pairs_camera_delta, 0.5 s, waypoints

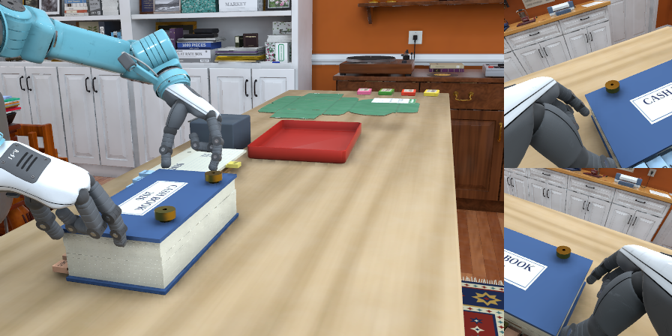R -189 75 612, 17 71 68, 95 6 -30, 46, tips 15 5 124, 15 88 125, 6 44 74. L -101 -10 877, -12 98 -18, -95 -7 29, 45, tips 15 -5 125, 15 -88 125, 6 -44 74. Base. Camera 309, -2 -96 -27

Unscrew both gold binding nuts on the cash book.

R: position x=-3 y=-46 z=-19 rotation rx=-0.8 ry=-0.1 rz=+0.3 grip=-3 thumb thumb_x=+0 thumb_y=+2 thumb_z=+0 index index_x=+0 index_y=-3 index_z=+0 middle middle_x=+0 middle_y=+0 middle_z=+0 | L: position x=+1 y=-49 z=-10 rotation rx=-0.6 ry=+0.6 rz=+0.0 grip=-3 thumb thumb_x=+0 thumb_y=-2 thumb_z=+0 index index_x=+0 index_y=+3 index_z=+1 middle middle_x=+0 middle_y=+0 middle_z=+0 | base forward=+0 left=+0 turn_left=+0.0
